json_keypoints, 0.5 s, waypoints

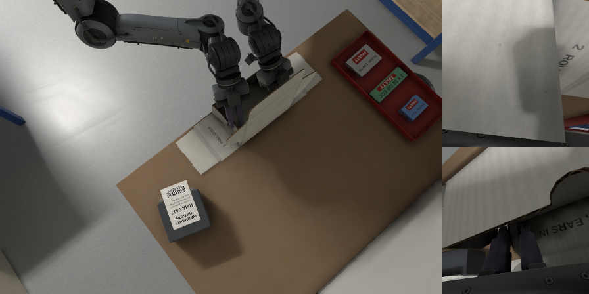R 530 -73 53, 59 -25 -77, 40 92 1, 17. L 556 100 21, 60 1 -80, -1 100 1, 7. Base. Camera 730 -296 939, -18 15 -97, 63 78 0
{"right": {"points": [459.9, -43.1, 145.4, 522.9, -89.6, 52.6, 537.7, -55.6, 53.0]}, "left": {"points": [484.7, 97.9, 117.5, 556.1, 113.0, 21.3, 556.4, 86.4, 21.1]}, "base": [0.0, 0.0, 0.000]}

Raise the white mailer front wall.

{"right": {"points": [467.4, -139.2, 208.6, 521.6, -162.8, 102.6, 525.7, -126.0, 103.0]}, "left": {"points": [475.4, 97.6, 99.9, 549.0, 110.4, 5.5, 549.1, 90.4, 5.0]}, "base": [0.0, -0.4, 0.000]}
